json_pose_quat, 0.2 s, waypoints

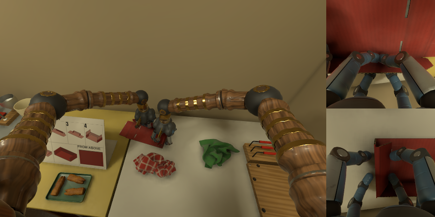R 660 44 29, 1 2 -100, 85 52 2, 62, tips 0 -41 179, 41 0 179, 0 41 179, -41 0 179. L 763 167 19, 10 -3 -99, -50 87 -8, 0, tips 0 4 175, 9 -5 176, -5 -15 172, -15 -4 171. Base. Camera 117 8 863, 69 5 -72, 8 -100 0
{"right": {"position": [0.660, 0.044, 0.029], "rotation": [0.003, -0.490, -0.872, -0.012], "gripper": 0.062, "thumb": [0.000, -0.041, 0.179], "index": [0.041, 0.000, 0.179], "middle": [0.000, 0.041, 0.179], "ring": [-0.041, 0.000, 0.179]}, "left": {"position": [0.763, 0.167, 0.019], "rotation": [0.044, -0.258, 0.965, -0.030], "gripper": 0.000, "thumb": [0.000, 0.004, 0.175], "index": [0.009, -0.005, 0.176], "middle": [-0.005, -0.015, 0.172], "ring": [-0.015, -0.004, 0.171]}, "base": [0.000, 0.000, 0.000]}

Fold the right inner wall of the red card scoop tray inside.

{"right": {"position": [0.661, 0.043, 0.027], "rotation": [-0.002, -0.490, -0.872, -0.001], "index": [0.041, -0.001, 0.179], "middle": [-0.001, 0.040, 0.179]}, "left": {"position": [0.763, 0.168, 0.013], "rotation": [0.047, -0.261, 0.964, -0.029], "thumb": [0.000, -0.020, 0.156], "index": [-0.030, 0.000, 0.143], "middle": [-0.001, 0.013, 0.151], "ring": [0.010, 0.001, 0.153]}}
